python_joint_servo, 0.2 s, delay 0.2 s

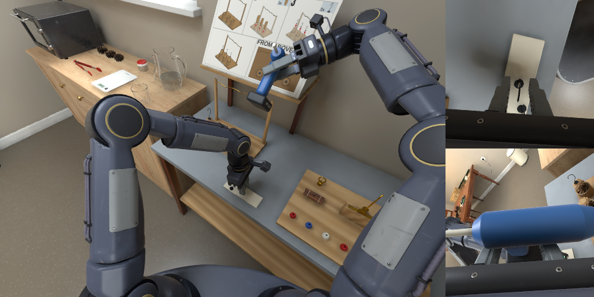R joints 3 36 17 45 30 91 -24, 565 -78 396, -1 88 -48, 60 -38 -70, 47. L joints -13 49 21 95 -28 50 -65, 431 -40 26, -8 -19 -98, -91 42 0, 26. Torso joints 391. Base. Camera 53 6 650, 67 6 -74, 9 -100 0
right.servo_j([0.046, 0.635, 0.297, 0.794, 0.532, 1.591, -0.415])
right.gripper.move(0.047)
left.servo_j([-0.229, 0.853, 0.369, 1.661, -0.491, 0.880, -1.134])
left.gripper.move(0.026)
torso.move(0.391)
base.move(0.000, 0.000, 0.000)

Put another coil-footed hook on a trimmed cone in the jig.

right.servo_j([0.046, 0.635, 0.297, 0.793, 0.533, 1.592, -0.415])
right.gripper.move(0.045)
left.gripper.move(0.000)
